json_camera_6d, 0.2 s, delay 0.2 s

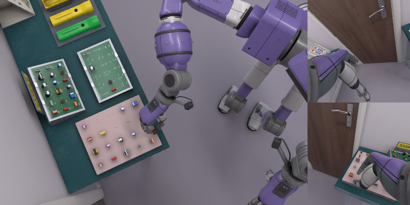R 2 93 1212, 9 57 82, -90 39 -17, 10, tips 15 28 124, 16 63 125, 6 44 74, -10 40 66. L 308 253 1002, -1 20 98, 53 -83 18, 96, tips 15 12 123, 21 -106 124, 4 -106 125, -13 -107 122. Base. Camera 2048, 2 -21 -98
{"right": {"position": [0.002, 0.093, 1.212], "rotation": [0.418, 0.723, -0.551, -0.904, 0.390, -0.174], "gripper": 0.010, "thumb": [0.015, 0.028, 0.124], "index": [0.016, 0.063, 0.125], "middle": [0.006, 0.044, 0.074], "ring": [-0.010, 0.040, 0.066]}, "left": {"position": [0.308, 0.253, 1.002], "rotation": [-0.851, -0.517, 0.096, 0.526, -0.831, 0.180], "gripper": 0.096, "thumb": [0.015, 0.012, 0.123], "index": [0.021, -0.106, 0.124], "middle": [0.004, -0.106, 0.125], "ring": [-0.013, -0.107, 0.122]}, "base": [0.000, 0.000, 0.000]}

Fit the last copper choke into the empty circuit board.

{"right": {"position": [0.001, 0.092, 1.215], "rotation": [0.410, 0.619, -0.670, -0.901, 0.388, -0.193], "gripper": 0.009, "thumb": [0.015, 0.030, 0.124], "index": [0.016, 0.065, 0.126], "middle": [0.007, 0.044, 0.074], "ring": [-0.010, 0.040, 0.067]}, "left": {"position": [0.309, 0.253, 1.003], "rotation": [-0.851, -0.517, 0.097, 0.526, -0.831, 0.180], "gripper": 0.096, "thumb": [0.015, 0.012, 0.123], "index": [0.021, -0.106, 0.124], "middle": [0.004, -0.106, 0.125], "ring": [-0.013, -0.107, 0.122]}, "base": [0.000, 0.000, 0.000]}
